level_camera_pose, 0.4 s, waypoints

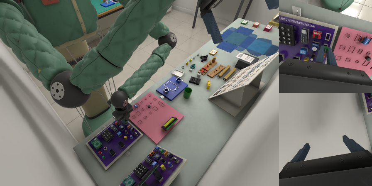R 191 157 306, 28 57 -77, -33 81 48, 110. L -137 813 478, 0 100 0, 72 0 69, 11. Camera 1649, -5 76 65, 100 6 0
R548539327528557423467581548110 L466703370500600500572500569011

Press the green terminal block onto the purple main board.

R548539326 L466706369500600500572500569000
